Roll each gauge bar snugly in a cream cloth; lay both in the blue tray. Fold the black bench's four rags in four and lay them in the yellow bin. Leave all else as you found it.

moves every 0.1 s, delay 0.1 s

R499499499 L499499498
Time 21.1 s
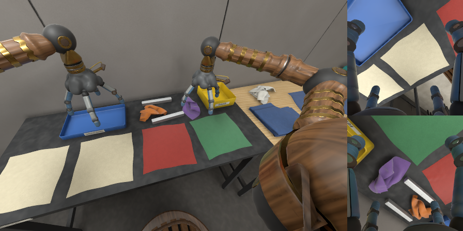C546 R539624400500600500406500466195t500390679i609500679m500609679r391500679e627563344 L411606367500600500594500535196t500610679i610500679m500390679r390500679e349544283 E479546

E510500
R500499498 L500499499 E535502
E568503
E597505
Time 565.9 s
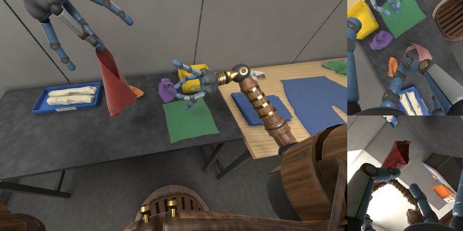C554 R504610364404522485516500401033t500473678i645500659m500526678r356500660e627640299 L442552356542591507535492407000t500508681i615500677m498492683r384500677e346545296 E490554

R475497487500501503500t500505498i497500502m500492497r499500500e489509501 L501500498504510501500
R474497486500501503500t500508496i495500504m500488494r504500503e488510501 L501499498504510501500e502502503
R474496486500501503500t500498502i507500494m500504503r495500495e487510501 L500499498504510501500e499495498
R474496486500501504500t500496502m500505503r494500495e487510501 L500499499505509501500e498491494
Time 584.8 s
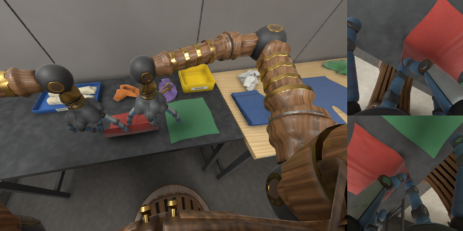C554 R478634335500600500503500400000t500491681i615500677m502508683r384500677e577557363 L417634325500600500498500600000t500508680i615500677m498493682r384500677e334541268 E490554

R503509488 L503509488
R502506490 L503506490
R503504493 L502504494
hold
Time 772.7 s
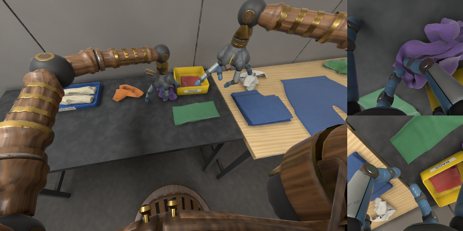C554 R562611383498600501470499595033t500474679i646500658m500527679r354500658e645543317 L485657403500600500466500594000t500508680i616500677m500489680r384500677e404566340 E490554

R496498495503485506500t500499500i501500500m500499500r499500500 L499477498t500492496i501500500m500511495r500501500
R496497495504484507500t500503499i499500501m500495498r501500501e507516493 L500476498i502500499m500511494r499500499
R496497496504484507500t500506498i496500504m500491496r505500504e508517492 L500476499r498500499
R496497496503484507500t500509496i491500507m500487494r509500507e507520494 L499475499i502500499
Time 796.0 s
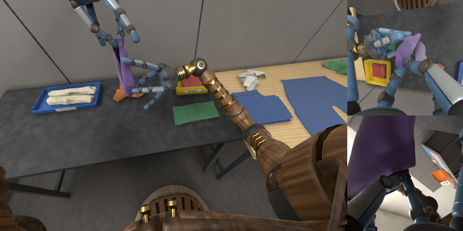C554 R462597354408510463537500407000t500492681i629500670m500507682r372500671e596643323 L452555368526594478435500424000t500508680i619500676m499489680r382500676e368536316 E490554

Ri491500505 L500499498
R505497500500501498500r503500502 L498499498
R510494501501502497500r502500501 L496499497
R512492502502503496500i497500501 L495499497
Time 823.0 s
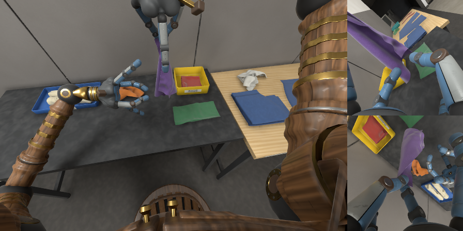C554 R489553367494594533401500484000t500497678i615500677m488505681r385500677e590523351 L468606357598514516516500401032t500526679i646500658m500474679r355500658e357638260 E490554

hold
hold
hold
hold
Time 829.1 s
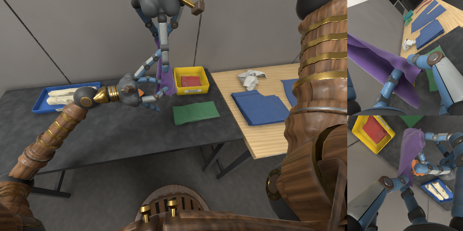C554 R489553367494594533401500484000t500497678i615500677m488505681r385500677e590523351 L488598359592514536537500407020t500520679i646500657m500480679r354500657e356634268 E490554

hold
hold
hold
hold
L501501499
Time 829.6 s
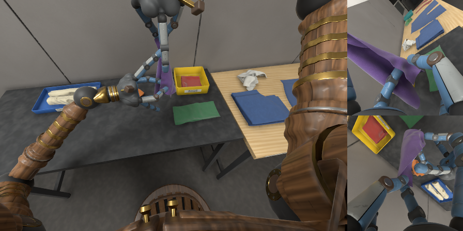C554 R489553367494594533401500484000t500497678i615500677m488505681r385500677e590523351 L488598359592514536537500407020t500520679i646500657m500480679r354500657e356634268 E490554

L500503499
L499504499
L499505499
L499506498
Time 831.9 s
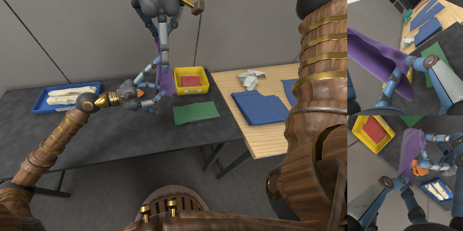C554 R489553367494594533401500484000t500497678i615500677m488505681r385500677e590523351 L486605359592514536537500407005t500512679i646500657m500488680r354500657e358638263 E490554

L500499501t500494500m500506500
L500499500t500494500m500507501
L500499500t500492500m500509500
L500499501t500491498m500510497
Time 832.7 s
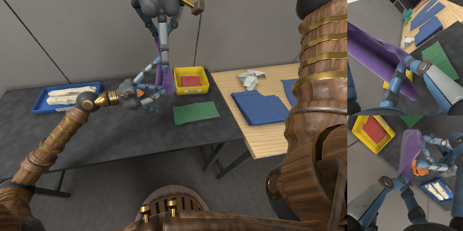C554 R489553367494594533401500484000t500497678i615500677m488505681r385500677e590523351 L486605360592514536537500407000t500511683i641500662m500492683r360500662e358638264 E490554

Li492500506r508500506
Li492500505r508500505
Li492500505r508500505
Li492500505r508500505
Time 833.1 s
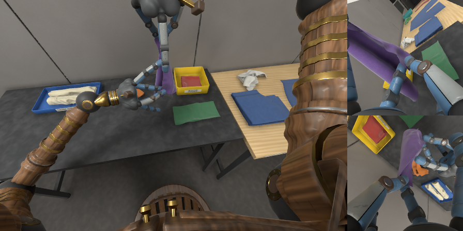C554 R489553367494594533401500484000t500497678i615500677m488505681r385500677e590523351 L486605360592514536537500407000t500511683i631500669m500492683r370500669e358638264 E490554

Li492500505r508500505
Li491500505r509500505
Li491500504r508500504
Li493500503r506500503
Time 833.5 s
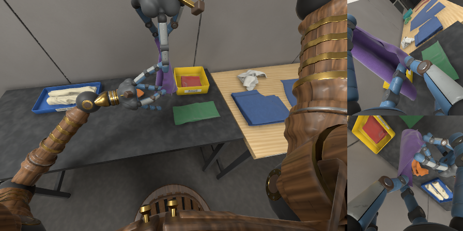C554 R489553367494594533401500484000t500497678i615500677m488505681r385500677e590523351 L486605360592514536537500407000t500511683i621500674m500492683r379500675e358638264 E490554

Lr504500502
hold
hold
hold
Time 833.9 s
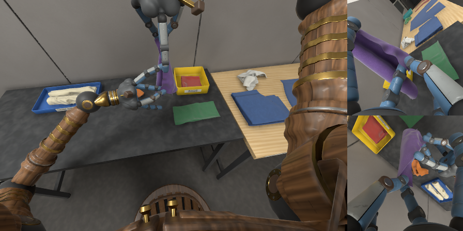C554 R489553367494594533401500484000t500497678i615500677m488505681r385500677e590523351 L486605360592514536537500407000t500511683i616500676m499492683r384500677e358638264 E490554

hold
hold
hold
hold
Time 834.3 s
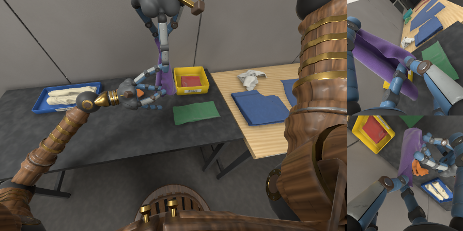C554 R489553367494594533401500484000t500497678i615500677m488505681r385500677e590523351 L486605360592514536537500407000t500511683i616500677m499492683r384500677e358638264 E490554

hold
Lt500480489
hold
hold
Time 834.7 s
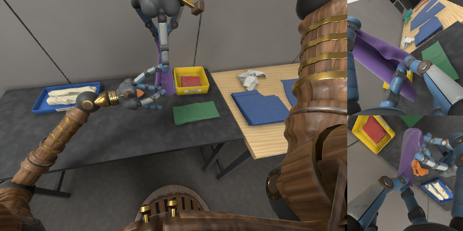C554 R489553367494594533401500484000t500497678i615500677m488505681r385500677e590523351 L486605360592514536537500407000t500511683i616500677m499492683r384500677e358638264 E490554

hold
hold
hold
hold
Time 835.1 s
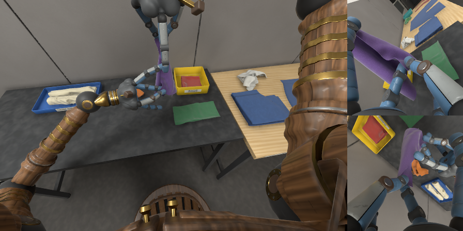C554 R489553367494594533401500484000t500497678i615500677m488505681r385500677e590523351 L486605360592514536537500407000t500511683i616500677m499492683r384500677e358638264 E490554

hold
hold
hold
hold
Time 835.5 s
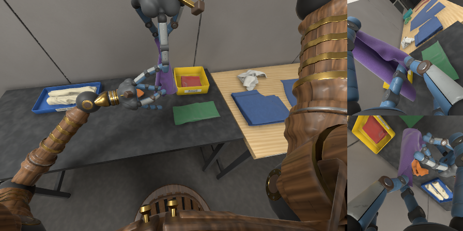C554 R489553367494594533401500484000t500497678i615500677m488505681r385500677e590523351 L486605360592514536537500407000t500511683i616500677m499492683r384500677e358638264 E490554

hold
hold
hold
hold
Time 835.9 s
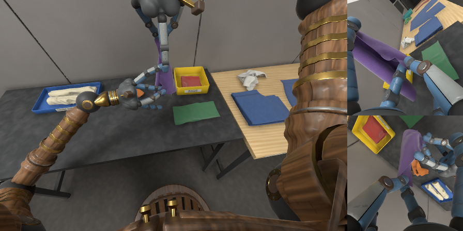C554 R489553367494594533401500484000t500497678i615500677m488505681r385500677e590523351 L486605360592514536537500407000t500510683i616500677m499492683r384500677e358638264 E490554

hold
hold
hold
hold
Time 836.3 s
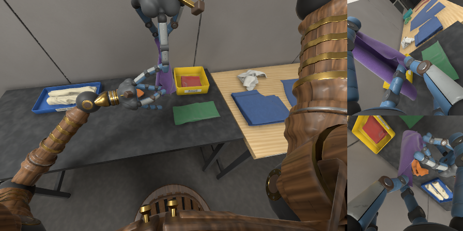C554 R489553367494594533401500484000t500497678i615500677m488505681r385500677e590523351 L486605360592514536537500407000t500510682i616500677m498491683r384500677e358638264 E490554

hold
hold
hold
hold
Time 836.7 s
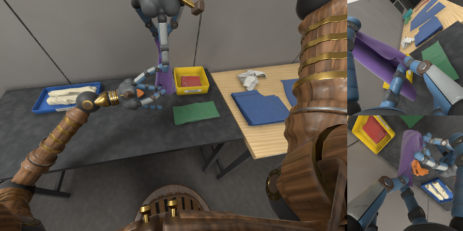C554 R489553367494594533401500484000t500497678i615500677m488505681r385500677e590523351 L486605360592514536537500407000t500510682i616500677m498491683r384500677e358638264 E490554

hold
hold
hold
hold
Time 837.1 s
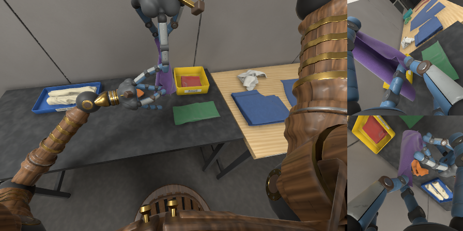C554 R489553367494594533401500484000t500497678i615500677m488505681r385500677e590523351 L486605360592514536537500407000t500510682i616500677m498491683r384500677e358638264 E490554

hold
hold
hold
hold
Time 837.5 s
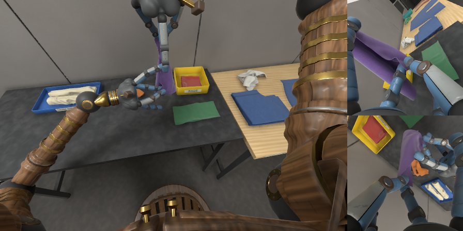C554 R489553367494594533401500484000t500497678i615500677m488505681r385500677e590523351 L486605360592514536537500407000t500510682i616500677m498491683r384500677e358638264 E490554

hold
hold
hold
hold
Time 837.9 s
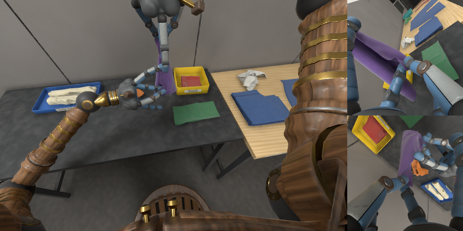C554 R489553367494594533401500484000t500497678i615500677m488505681r385500677e590523351 L486605360592514536537500407000t500510682i616500677m498491683r384500677e358638264 E490554

hold
hold
hold
hold
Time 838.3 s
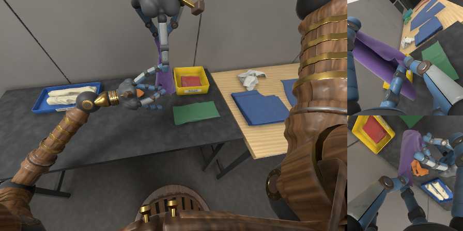C554 R489553367494594533401500484000t500497678i615500677m488505681r385500677e590523351 L486605360592514536537500407000t500510682i616500677m498491683r384500677e358638264 E490554

hold
hold
hold
hold
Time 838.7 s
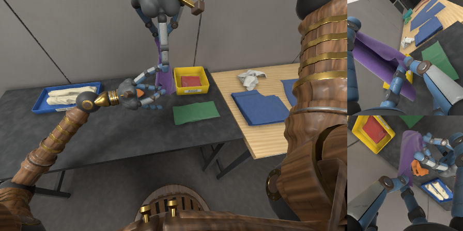C554 R489553367494594533401500484000t500497678i615500677m488505681r385500677e590523351 L486605360592514536537500407000t500510682i616500677m498491683r384500677e358638264 E490554

hold
hold
hold
hold
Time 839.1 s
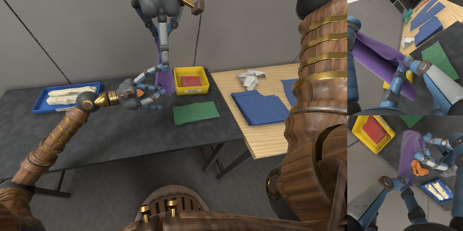C554 R489553367494594533401500484000t500497678i615500677m488505681r385500677e590523351 L486605360592514536537500407000t500510682i616500677m498491683r384500677e358638264 E490554

hold
hold
hold
hold
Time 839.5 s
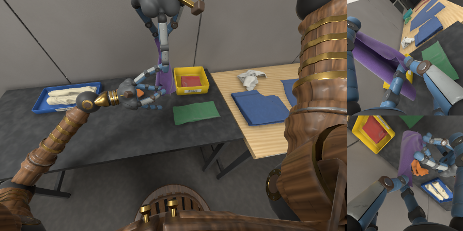C554 R489553367494594533401500484000t500497678i615500677m488505681r385500677e590523351 L486605360592514536537500407000t500510682i616500677m498491683r384500677e358638264 E490554

R501499499501497500500 L500500498
R502499499501495500500 L499500498500501501500
R503500499500494500500e507501498 L499499499
R502500500500493500500e509497496 L498499499500501501500
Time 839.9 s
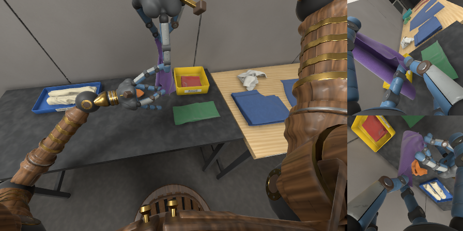C554 R489553367493594534402500479000t500497678i615500677m488505681r385500677e591523352 L485605360592514536536500407000t500510682i616500677m498491683r384500677e358638263 E490554

R502499500500493501500e509497495 L498499499500501501500
R502499499500493501500e509499496 L497499499
R503500499500492500500 L496499498499501501500
R502500500500491500500 L496499498
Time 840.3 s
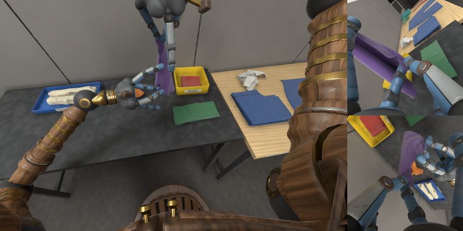C554 R490553367489594532405500468000t500497678i615500677m488505681r385500677e595522349 L483605360593515534535500406000t500510682i616500677m498491683r384500677e357637264 E490554

R502501500500491500500 L495500499500502501500
R503500500500491500500 L494500499
R503500500500490500500 L494499499500501501500
R503501500500490500500e506509501 L493499499500501501500
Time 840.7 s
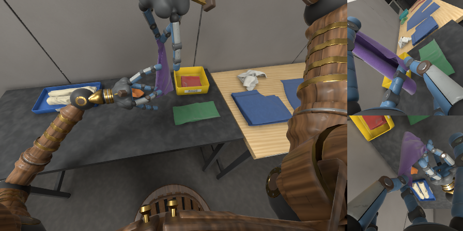C554 R490553368484594530411500455000t500497678i615500677m488505681r385500677e597526350 L481605360593517532533500406000t500510682i616500677m498491683r384500677e356636263 E490554

R503501500501489500500 L492499499499501502500
R503501500501489501500 L491498499499502502500
R502501501500488501500 L491498499499502503500
R502502502500487500500e507506499 L491499499499501504500
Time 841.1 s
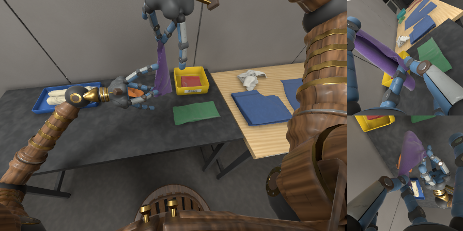C554 R491554368479594528420500440000t500497678i615500677m488505681r385500677e600530351 L477605360593519530531500405000t500510682i616500677m497491683r384500677e354634263 E490554

R502502501500486500500e511498494 L490499499499500504500
R503501500500485500500 L489498498499500505500
R504502501499484500500e504513502 L488497498498500507500
R503503503499483500500 L486497499497500508500
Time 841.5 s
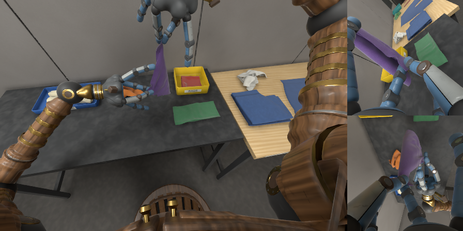C554 R492555369473594521438500422000t500497678i615500677m488505681r385500677e604534350 L471605360591528529531500405000t500509682i616500677m497491683r384500677e348626263 E490554

R503504504500482500500 L485496500497500509500
R503504503500482499500 L483494500497500509500
R502505503500482499500 L482493499496499511500
R501505503500481499500e501506501 L481493499496499512500
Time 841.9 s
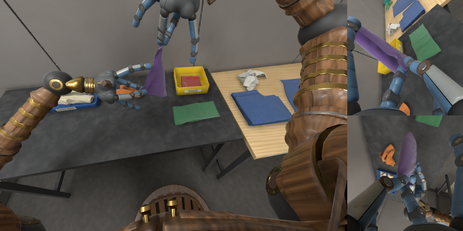C554 R492557371470594513459500409000t500497678i615500677m488505681r385500677e604540351 L464604360587540528531500405000t500509682i616500677m497491683r384500677e343616265 E490554

R502505503500481498500e503496498 L482493500496499513500
R502506504500482498500e498500501 L481492500496499513500
R501507504500482498500e491509506 L481492501495499514500
R500508504500482497500e492502504 L482492502495499515500
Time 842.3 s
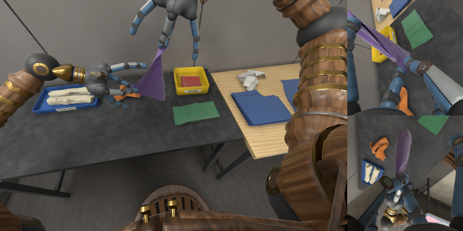C554 R492561372470595504487500401000t500497678i615500677m488505681r385500677e605541352 L455601360577559527533500406000t500509682i616500677m497491683r384500677e336598268 E490554

R498509504500483497500e494493501 L481491503494499515500
R497510504501484497500e492497503 L479490503494498515500
R497512504501485497500e487506507 L479489503494498515500
R496514504501486496500e486505507 L479489504494499515500
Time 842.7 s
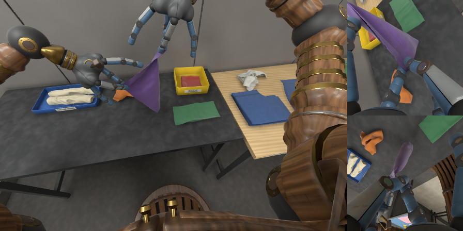C554 R491565374474597497514500401000t500497678i615500677m488505681r385500677e601541353 L445598362561576522535500406000t500509682i616500677m497492683r384500677e333577273 E490554

R495515504501488496500e488496504 L480489505495499515500
R495514504502490496500e491489501 L482488505495499515500
R495513503502492496500e490492502 L483489504495500514500
R495512502502493496500e488499504 L485490504495500513500
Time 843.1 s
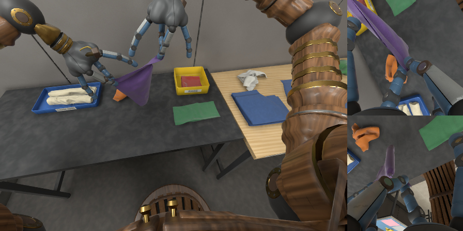C554 R488573377482598494533500405000t500497678i615500677m488505681r385500677e596539355 L434593364540590515536500407000t500509682i616500677m497492683r384500677e336554280 E490554

R496510502502495496500e487502505 L487492504496500512500
R496509502502497497500e489501504 L489493504496500511500
R496508502502499497500 L490493504496500510500
R497508501502500496500 L490494503497500509500
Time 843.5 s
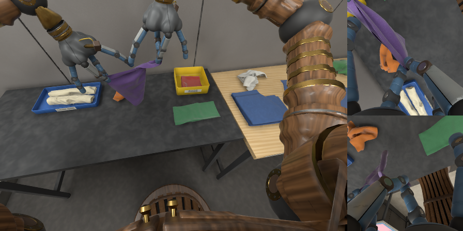C554 R486578378487599495538500408000t500497678i615500677m488505681r385500677e592539356 L429591366527596510536500407000t500509682i616500677m497492683r384500677e340544283 E490554

R497507500501501496500 L491494502497501508500
R496507500501502497500 L491494502497501507500
R497506501502502497500 L492495502498500507500
R498506501502502497500 L493496502498500507500
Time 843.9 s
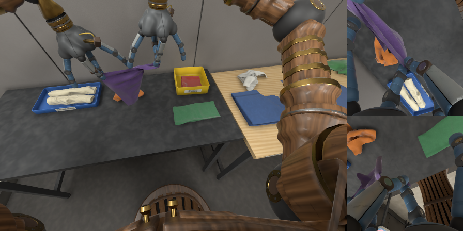C554 R483582379493600497537499407000t500497678i615500677m487505681r385500677e587539358 L424588368515599505535500406000t500509682i616500677m497492683r384500677e344536288 E490554

R498505500502502497500 L494496501498501507500
R498505500502502497500 L495496501498501506500
R499504500502502497500 L495496501498501506500
R499504500 L496497501498501505500
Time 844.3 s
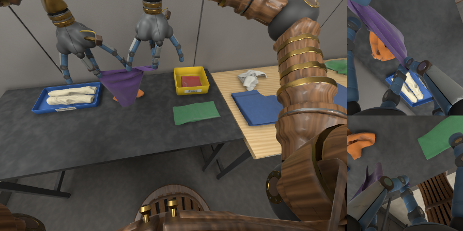C554 R481584379497600499535500406000t500497678i615500677m487504681r385500677e583538358 L422587369506600502534500406000t500509682i616500677m497492683r384500677e348531291 E490554

R499504500501502498500 L497497501499500505500
R500503500501502498500e493497501 L497497501499500505500
R501501500
hold
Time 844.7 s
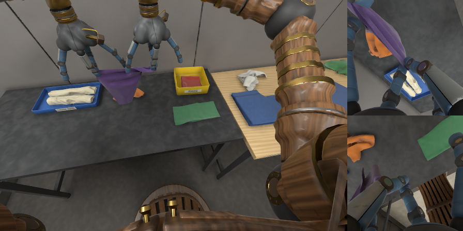C554 R480586379499600500533500406000t500497678i615500677m487504681r385500677e581537359 L420586369501600500533500406000t500509682i616500677m497492683r384500677e350529292 E490554

hold
R503499499
hold
hold
